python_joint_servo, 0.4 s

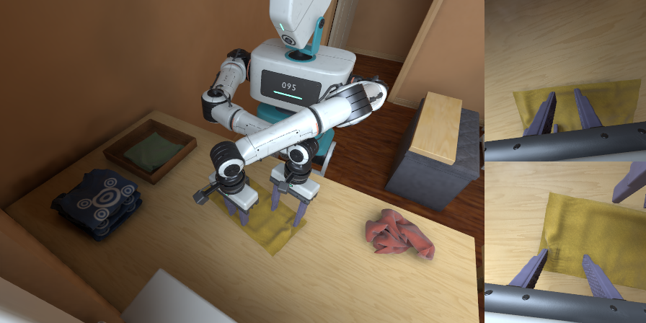R joints 91 -12 -90 68 -94 90 -85, 438 135 23, 9 -1 -100, -24 -97 -1, 73. L joints 113 -5 -131 52 -41 82 -154, 535 22 63, -12 3 -99, -26 -97 0, 38. Torso joints 206. Base. Camera 881 220 690, -62 -33 -71, -47 88 0
right.servo_j([1.596, -0.218, -1.566, 1.192, -1.636, 1.578, -1.486])
right.gripper.move(0.073)
left.servo_j([1.977, -0.085, -2.281, 0.903, -0.710, 1.432, -2.685])
left.gripper.move(0.038)
torso.move(0.206)
base.move(0.000, 0.000, 0.000)

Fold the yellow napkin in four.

right.servo_j([1.677, -0.136, -1.553, 1.422, -1.648, 1.635, -1.333])
right.gripper.move(0.060)
left.servo_j([2.012, -0.071, -2.278, 0.992, -0.725, 1.353, -2.648])
torso.move(0.207)
